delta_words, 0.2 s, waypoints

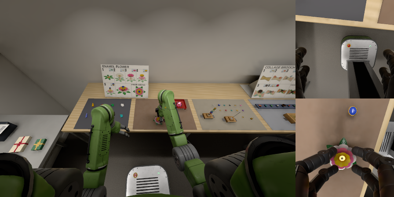R 105 686 365, 0 100 0, 16 0 -99, 24, tips 18 -20 146, 18 20 146, -18 20 147, -18 -20 146. L -201 639 223, 0 100 0, 100 0 6, 126, tips 18 74 147, 18 -74 147, -18 -74 147, -18 74 147. Base. Camera 742, 0 78 63, 100 0 0

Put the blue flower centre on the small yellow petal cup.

R right 30 near 8 ccw 19 open 1t500500500i500499500m500500500r500500500 L right 0 tipaway 0
